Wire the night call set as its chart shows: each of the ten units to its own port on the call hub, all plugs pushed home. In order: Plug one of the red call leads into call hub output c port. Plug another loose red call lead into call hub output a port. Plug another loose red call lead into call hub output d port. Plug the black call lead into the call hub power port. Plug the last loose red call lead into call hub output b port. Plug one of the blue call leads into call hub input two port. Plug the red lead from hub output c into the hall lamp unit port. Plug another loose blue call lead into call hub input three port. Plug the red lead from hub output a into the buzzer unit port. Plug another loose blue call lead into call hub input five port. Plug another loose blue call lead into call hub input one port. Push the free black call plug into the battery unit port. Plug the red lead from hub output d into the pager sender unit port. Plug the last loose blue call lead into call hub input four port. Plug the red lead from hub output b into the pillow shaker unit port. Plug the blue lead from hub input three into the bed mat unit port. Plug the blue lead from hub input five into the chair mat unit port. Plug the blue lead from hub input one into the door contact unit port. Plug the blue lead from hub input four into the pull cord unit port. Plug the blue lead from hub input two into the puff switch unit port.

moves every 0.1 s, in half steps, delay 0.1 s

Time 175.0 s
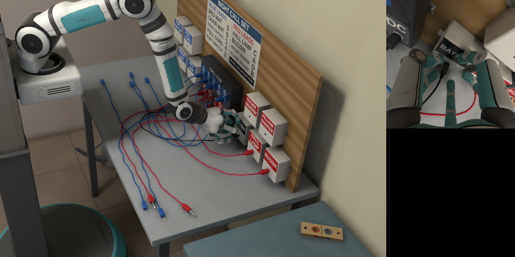C538 R545781617573561531519525405049t500468647i532490647m519526646r481527646l468489647e461648602

R451458471492508521500
R450464460497516508500
R451472447499526503500
R452480438501532502500
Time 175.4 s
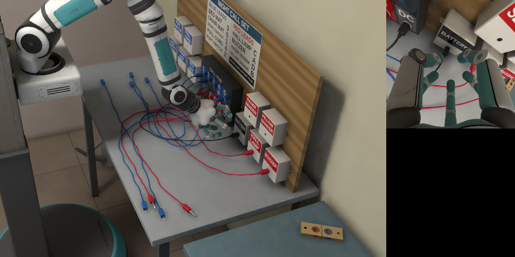C538 R534774609570568520506523403050t500467646i532490647m519527646r481527646l468490647e453636601

R453486431501534502500
R457492425500536500500
R460496422500538500500
R461498421498538501500
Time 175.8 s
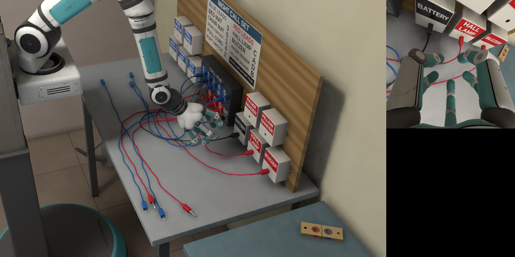C538 R525772593573569502480524405050t500467646i532490647m519527646r481527646l468490647e449632597

R461498421499536503500
R461498421501536502500
R463500420500538500500
R465502419498538501500
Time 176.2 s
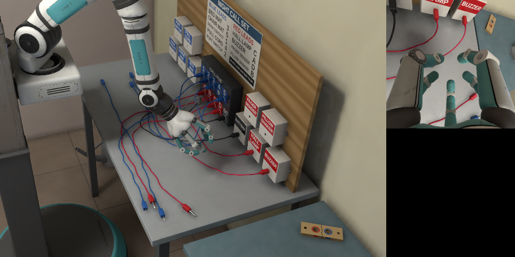C538 R517772575570569482455524414050t500467646i532490647m519527646r481527646l468490647e446631593

R465502419498536501500
R463502420499536503500
R464504422501538502500
R466508421500538500500
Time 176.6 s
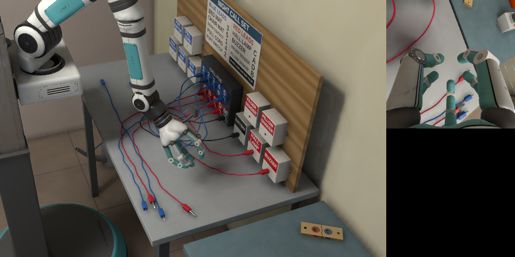C538 R509773557562570464433523429050t500467646i532490647m519527646r481527646l468490647e445631588

R470514421498536501500
R475520426499534503500
R484528442499530503500
R492532462500522500500
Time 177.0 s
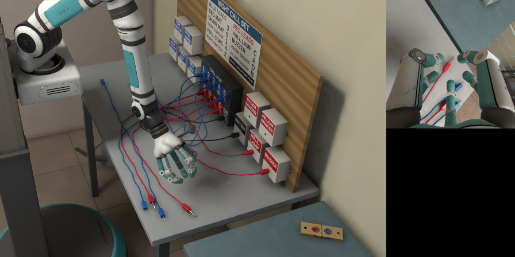C538 R504778541550571450417522448050t500467646i532490647m519527646r481527646l468490647e447635583

R497520482500512500500
R498506494
hold
hold
hold
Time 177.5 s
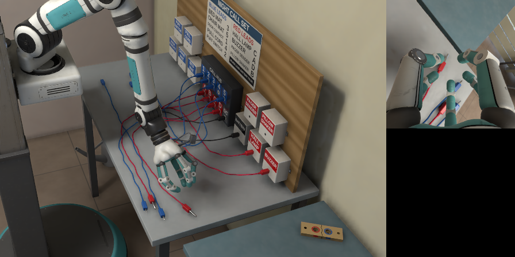C538 R503781539547571448415522452050t500467646i532490647m519527646r481527646l468490647e449638582

hold
R505512491
R513528484499502498500
R515544480
R516550482
